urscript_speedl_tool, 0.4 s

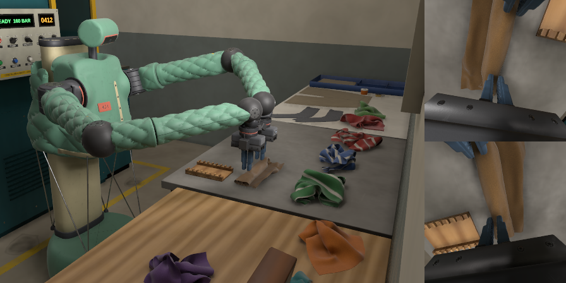R 134 548 1346, 0 100 0, 88 0 -47, 9. L 193 549 1457, 0 100 0, -88 0 47, 10. Base. Camera 1393, 1 32 95, 100 -2 0

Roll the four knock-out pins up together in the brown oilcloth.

speedl(in_tool([0.000, -0.001, 0.007, 0.00, 0.00, 0.00]), a=5) # right
rq_move(233) # right
speedl(in_tool([0.000, 0.001, 0.009, 0.00, 0.00, 0.00]), a=5) # left
rq_move(232) # left
set_base([0.000, 0.000, 0.000])
